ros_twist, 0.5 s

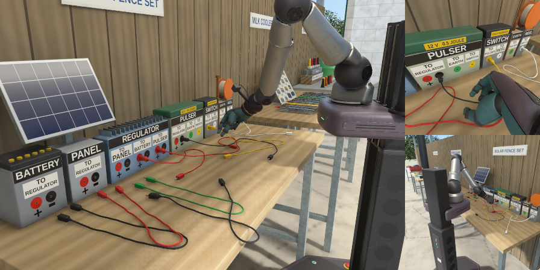R 512 -60 89, 52 24 -82, 43 -90 0, 14, tips 15 27 124, 15 67 126, 6 43 74, -10 40 66, -21 39 60. Base. Camera 356 1156 425, 18 -94 -27, -98 -19 0

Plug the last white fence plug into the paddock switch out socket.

twist: {linear: {x: -0.056, y: -0.071, z: -0.001}, angular: {x: -0.01, y: 0.00, z: 0.71}}
gripper: {position: 0.014}
thumb: {thumb_x: 0.000, thumb_y: 0.000, thumb_z: 0.000}
index: {index_x: 0.000, index_y: 0.000, index_z: 0.000}
middle: {middle_x: 0.000, middle_y: 0.000, middle_z: 0.000}
ring: {ring_x: 0.000, ring_y: 0.000, ring_z: 0.000}
little: {little_x: 0.000, little_y: 0.000, little_z: 0.000}
cmd_vel: {linear: {x: 0.000, y: 0.000}, angular: {z: 0.000}}
